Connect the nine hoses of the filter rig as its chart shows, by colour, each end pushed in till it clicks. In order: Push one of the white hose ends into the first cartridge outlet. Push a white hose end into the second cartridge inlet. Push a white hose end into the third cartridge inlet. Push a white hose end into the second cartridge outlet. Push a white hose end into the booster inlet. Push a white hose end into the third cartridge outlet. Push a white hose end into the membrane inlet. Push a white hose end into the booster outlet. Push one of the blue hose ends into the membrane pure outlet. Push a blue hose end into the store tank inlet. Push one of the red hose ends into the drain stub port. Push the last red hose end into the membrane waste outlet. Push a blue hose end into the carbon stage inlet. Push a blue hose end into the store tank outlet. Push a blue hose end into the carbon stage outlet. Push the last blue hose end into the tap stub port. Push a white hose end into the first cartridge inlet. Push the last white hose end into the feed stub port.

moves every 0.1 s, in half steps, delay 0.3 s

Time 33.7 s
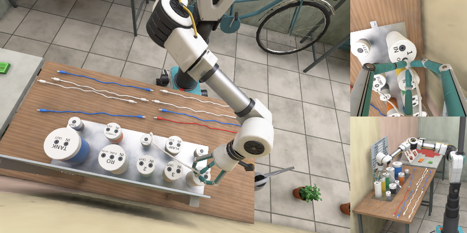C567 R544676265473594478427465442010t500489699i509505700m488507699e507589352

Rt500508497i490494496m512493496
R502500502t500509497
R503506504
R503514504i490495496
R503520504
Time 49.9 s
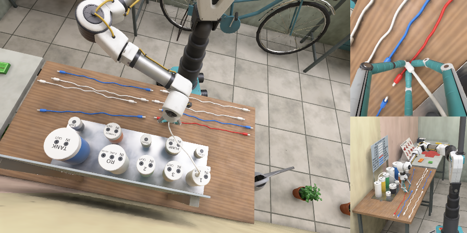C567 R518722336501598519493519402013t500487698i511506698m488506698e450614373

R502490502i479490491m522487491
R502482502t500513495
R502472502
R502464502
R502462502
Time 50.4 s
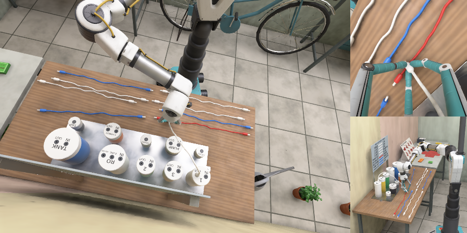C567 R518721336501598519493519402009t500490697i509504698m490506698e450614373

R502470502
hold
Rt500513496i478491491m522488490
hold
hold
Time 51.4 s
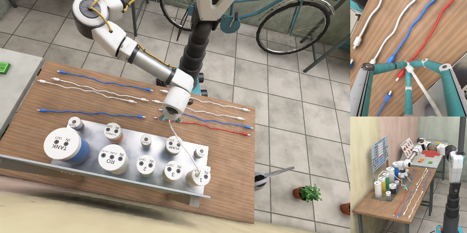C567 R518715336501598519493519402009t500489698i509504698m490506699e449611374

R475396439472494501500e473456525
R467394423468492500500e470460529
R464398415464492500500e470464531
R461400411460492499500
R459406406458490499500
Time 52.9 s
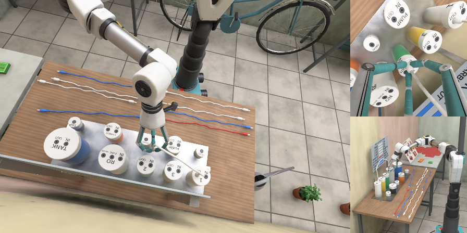C567 R500670284506592460506460409009t500490698i509505698m490506699e438599385

R503528476
R503518488t500512496i477493491
R504508497498500500500
hold
hold
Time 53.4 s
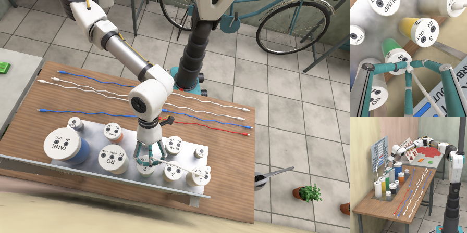C567 R498676274506590457506456410009t500490698i509505698m490506699e441601381

hold
hold
R500498502502500502500
R500500500504500502500
R500504500
R502508502m524489489
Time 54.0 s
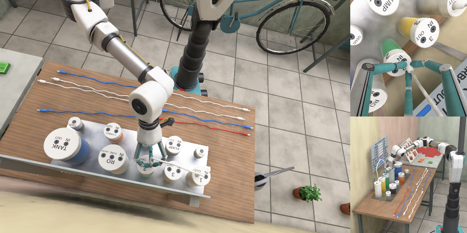C567 R499677274506590456506456410009t500490698i509505698m489506699e442602381

R502508502
R502506502
R502504502
hold
hold
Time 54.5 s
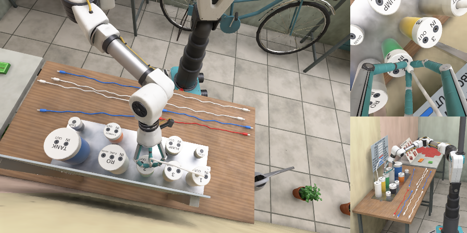C567 R498678274505591458506458410009t500490698i509505698m490506699e443602380

hold
R502498502
hold
R502500502
R502504502
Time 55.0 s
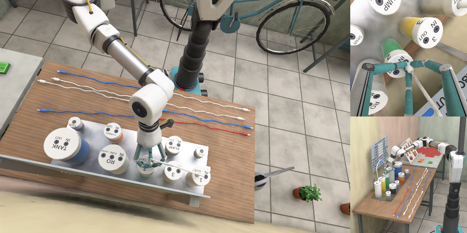C567 R498679274505590458506457410009t500490698i509505698m490506699e443603380

R501508504
R500512504
R500514504
R500514504t500510497i477493491
R500514502
hold
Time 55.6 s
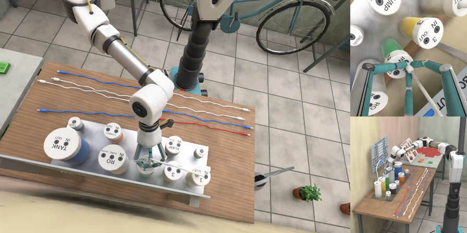C567 R498680274505590457506457410009t500490698i509506698m490507699e443603380

R502504502
R502498502
R502496500t500505498i488496496m513494495
Rt500501500i500500501m500500501
Rt500499500i501501500m499501500
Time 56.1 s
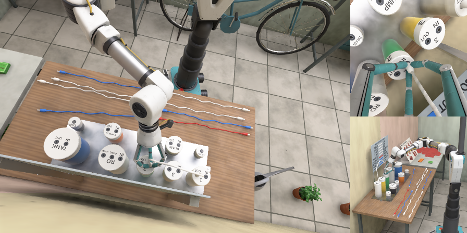C567 R498681274505590457506457410009t500491698i509506698m489507699e443603380

R502496502t500498500i501501500m499501500
Rt500498500i501501499m499501499
Rt500498500i502501500m498501500
Rt500498500
Ri501501500m499500500
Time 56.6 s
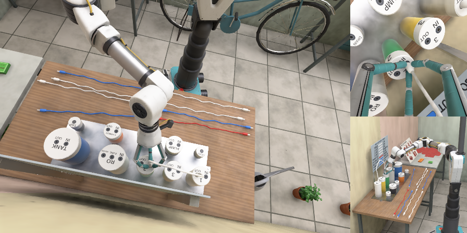C567 R498681274505591458506458410014t500489698i511507699m487508699e443603380

R504492500502498500500t500498500i502501500
R502484500506494503500t500497501i502501500m499500500
R502476498507492505500t500497501i503500500
R502472498509490505500e516480484
R504474499509490505500e516478486
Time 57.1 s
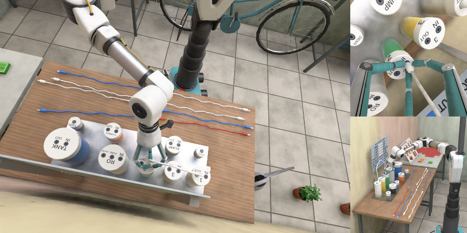C567 R498680274505591458507458410019t500485698i513509699m486509699e443603380

R502482500
Rt500499500
hold
R502496502t500504500i497498500m503498500
Rt500504500
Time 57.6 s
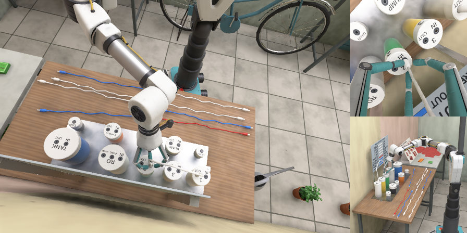C567 R498676273505593464514463408022t500483699i515508699m485509699e445600377

Ri497498500
Rt500504500i497499500m503498500
Ri497499500m503498500
Rt500499500i497499500m503498500
Ri497498500m503498500
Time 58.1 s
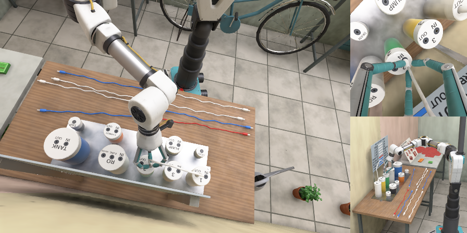C567 R498676273505593464514464408015t500486699i512507699m488507699e446599377

Ri497498500m504498500
Ri497498500m499500500
Ri497498500
Rt500504499i496498498m505497498
Rt500507498i493496497m510495497
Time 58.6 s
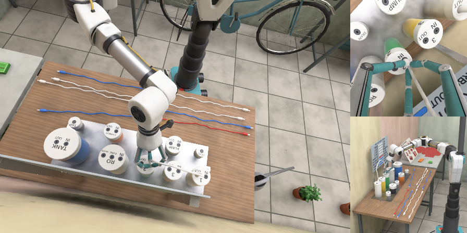C567 R498676273505593464514464408010t500485699i508505699m491505699e446599377

R501502504i493496497
R501508504t500507498i492496497m510495497
R499516506t500505498i493496497m509495497
R499522506
R497526508t500505498
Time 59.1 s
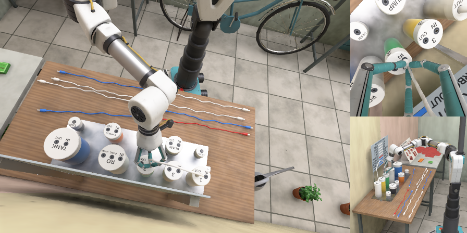C567 R498676273505593464514464408007t500487699i507503699m492505699e446599377

R497530508t500504499
R497534508
R497536508
R497536508
hold
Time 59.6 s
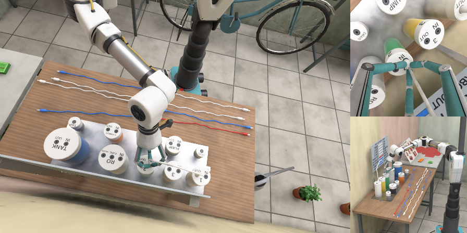C567 R498678274505593463514462408007t500489698i507505698m492507699e445600377

hold
hold
R500508504
R502492502i492494498
R502490502t500499500i496496499m504494498
R504490502t500494501i504501500m496499499
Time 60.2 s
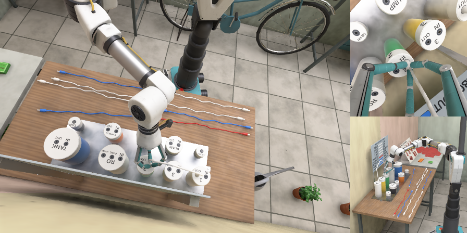C567 R498679274505592462514462409008t500490698i508506698m493508699e445601378

Rt500491501i509505500m490503500
Rt500491502i510506501m489503501
Rt500495501
Ri503501501m497501501
hold
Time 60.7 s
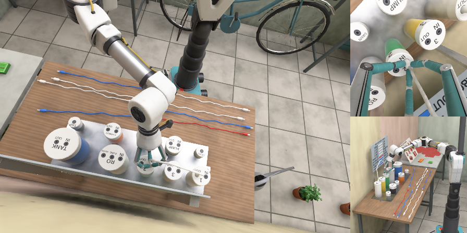C567 R498678274505593464514464408015t500484699i511507698m489507698e445601377

Rm501500500
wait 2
R501488512t500499500m499501500
R497476524
R495462538
R492454547500502500500
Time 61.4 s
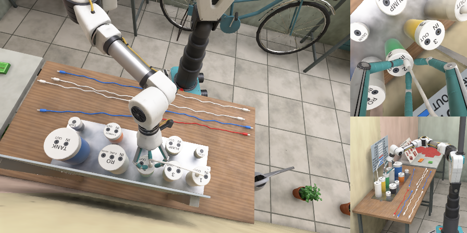C567 R498678274505593464514464408029t500479700i518510700m482510700e445600377

R493450560506510501500
R489452571512520501500e477478525
R486464579520528500500i500501500e485474522
R484482581524536501500e488484515
R482498578526540499500e493488511
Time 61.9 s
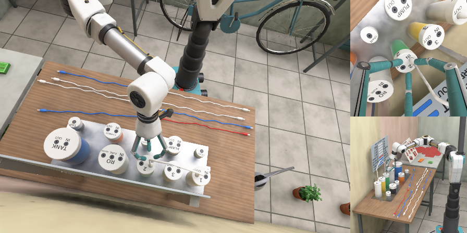C567 R497670282504594465511465407030t500479700i518510700m481511700e441599382

R481510572528540499500e495498505
R482518566529542497500e498500504
R480522562529542495500
R481526558527542493500
R481526554525540493500
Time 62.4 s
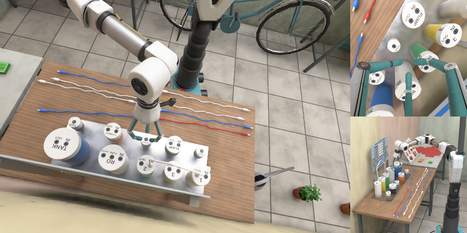C567 R492669298497598481487480403030t500479700i518511700m481511700e438595385

R481526554525540491500
R481526552526540489500
R480526550526542487500
R480526550524542487500
R480526550522542485500
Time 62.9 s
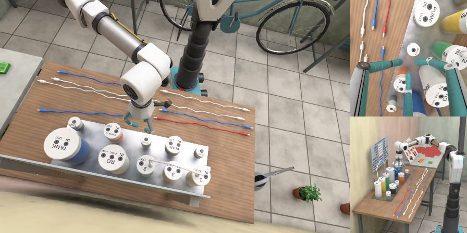C567 R488675311500600499459499409030t500479700i518511700m481511700e437596387

R480526552520542484500
R478526552520542482500
R478526550518540482500
R478526550519540480500
R476530549517540480500
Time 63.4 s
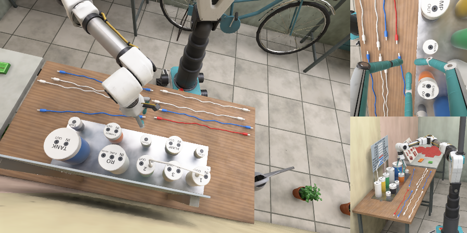C567 R485681322512598514435519426030t500479700i518511700m481511700e433599392

R476532549517542478500
R478534550515542478500
R478536550513542477500
R480538552511542477500
R480540552509540475500
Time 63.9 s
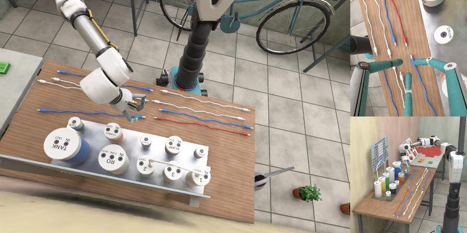C567 R481686331529594519422535448030t500479700i518511700m481511700e427603402

R479542554507540475500
R477544554507540475500
R477546558505542474500
R479548560503542474500
R480552564501542474500
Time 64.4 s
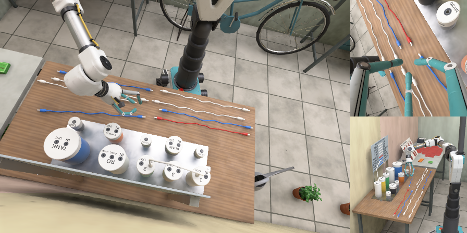C567 R478695342552585514418553478030t500479700i518511700m481511700e421606416

R482556566501542474500
R486562569499540474500
R496566564499536478500
R509566556498528482500e498506532
R521558543497518488500
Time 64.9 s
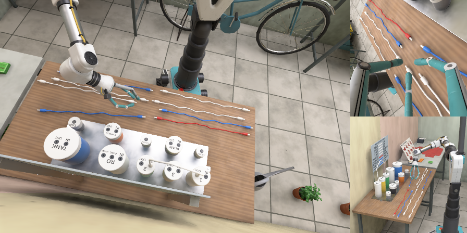C567 R475705353568573498427568502030t500479700i518511700m481511700e417606433

R525546527
R520526517
hold
hold
R504498502
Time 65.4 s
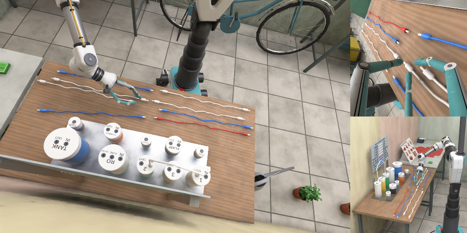C567 R477717361575565486436576512030t500479700i518511700m481511700e416607440

hold
hold
hold
hold
hold
R502496500
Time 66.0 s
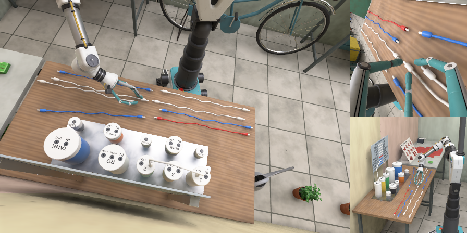C567 R478718361575565486436576512030t500479700i518511700m481511700e416607439

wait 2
R515498508
R529502512500502500500
R540506517
R540512517
R531520514500502500500
R519526508
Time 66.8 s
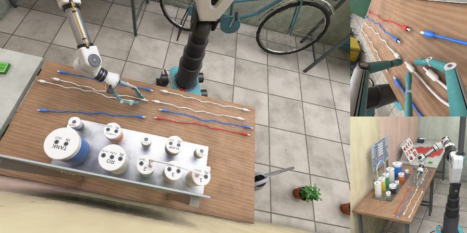C567 R480718362575565486436576512030t500479700i518511700m481511700e416607439

R509524505
R504520502t500503500i497498500m503498500
R500516502t500502499i497498499m504498499
R498514504t500507498i491494497m510494497
Rt500501500i499500500m501500500
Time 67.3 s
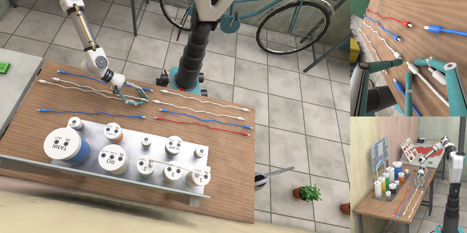C567 R485723364575565485437576513030t500479700i518511700m481511700e416608436

Rt500505499i494498498m506498498
Rt500508498i489496497m511496497
Rt500509497
Rt500508497i487495495m513495495
Rt500508497i485495495m515495494
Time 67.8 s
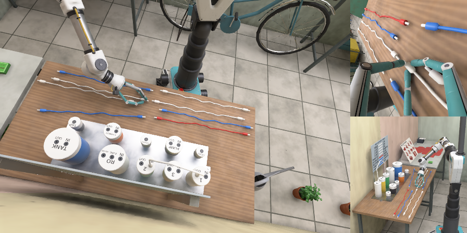C567 R485725364575565485437576513015t500485698i512504697m488504698e417609434

R504494502
R502490502
R502480502t500506498i485495494
R502472502m515495494
R502464502i484495494
R504460502t500504499m516495494
R502468500
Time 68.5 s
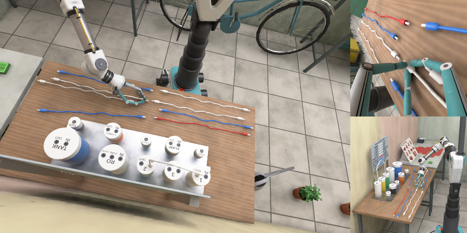C567 R485725364575565485437576513009t500490696i511503697m489503697e416608435

hold
R502492502m516496494
hold
hold
hold
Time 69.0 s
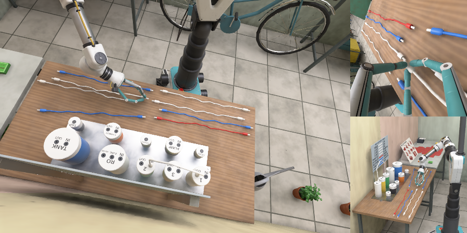C567 R485719364574565485436576513009t500490696i511503697m489503697e416607439

Ri484496494
hold
Ri483496494
Rm517496494
hold
hold
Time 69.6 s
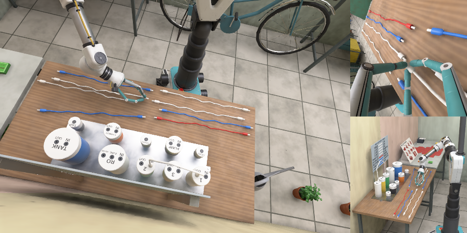C567 R485719364575565485437576513009t500490696i511504697m489503697e416607439

hold
hold
R510472499500498504500i483496493
R523448497501494508500t500503499m517497493
R558434491502488514500
R591436485503482523500
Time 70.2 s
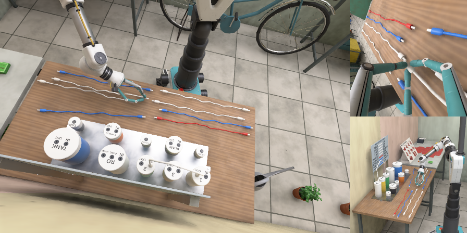C567 R485718364575565485436576513009t500490696i511504697m489504697e416607439

R624446477504476531500
R639454471504472537500m518496494
R645460471501470540500e521522376
R641464471499470540500i482496493e536518353
R635466468497470540500
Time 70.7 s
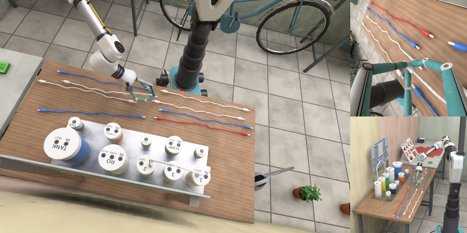C567 R499708362566575495426566507009t500491696i511504697m489504697e416606438

R627466465495470540500
R618464460493470541500
R611460453493470541500t500502500m519496493
R598456443491468541500
R587452434491468539500m519497493e618466357
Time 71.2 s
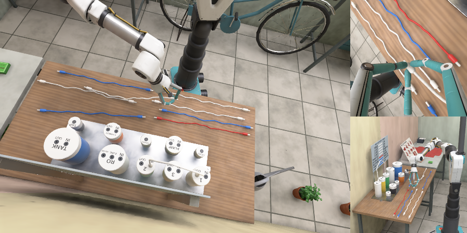C567 R525702356542590507410543489009t500491696i510504697m489504698e424609409

R568448426489468539500i482496493
R550444418487468539500
R531442413485468538500
R515442409483470538500
R503444408481470538500
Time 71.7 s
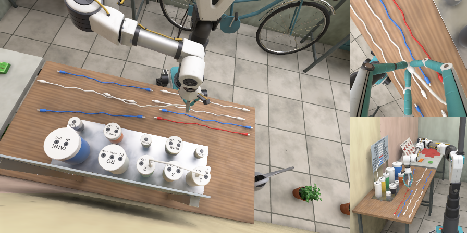C567 R540694342514599507407515466009t500491697i510504697m489504698e446605376

R495444407479470538500e578456459
R494444405477468538500e573454465
R494444403477468536500
R491450396476468535500m520497493
R487458392474470533500t500501500
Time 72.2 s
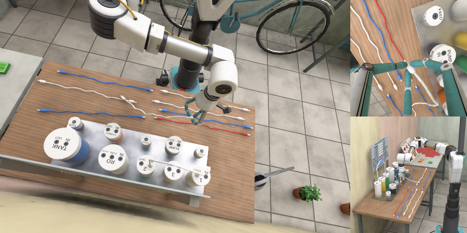C567 R541683322487599496416487447009t500491697i510505697m489504698e466597362

R480466385474470533500i482495493e548484484
R476472380472470531500m520497492e540490487
R474478384475472527500e527494491
R473480390475476523500e521502493
R474488402480480518500m520498493e515508494
